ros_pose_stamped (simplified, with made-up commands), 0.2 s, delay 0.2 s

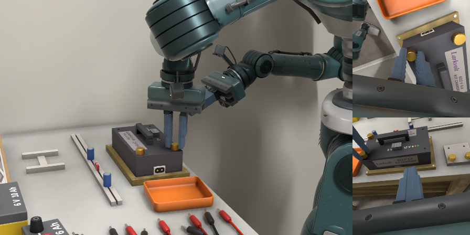R 362 29 99, 56 68 -47, 78 -63 1, 0. L 337 195 77, 0 -1 -100, 99 16 0, 16. Base. Camera -40 1138 451, 35 -89 -30, -93 -38 3
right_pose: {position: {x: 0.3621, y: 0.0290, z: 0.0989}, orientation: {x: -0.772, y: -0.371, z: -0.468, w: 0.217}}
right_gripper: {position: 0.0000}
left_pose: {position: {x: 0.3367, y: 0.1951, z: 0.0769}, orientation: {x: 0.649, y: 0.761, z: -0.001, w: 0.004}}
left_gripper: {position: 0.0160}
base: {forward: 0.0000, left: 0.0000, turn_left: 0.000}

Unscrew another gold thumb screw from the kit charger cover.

right_pose: {position: {x: 0.3623, y: 0.0289, z: 0.0990}, orientation: {x: -0.772, y: -0.371, z: -0.468, w: 0.217}}
right_gripper: {position: 0.0003}
left_pose: {position: {x: 0.3368, y: 0.1950, z: 0.0769}, orientation: {x: 0.264, y: 0.965, z: -0.004, w: 0.004}}
left_gripper: {position: 0.0085}
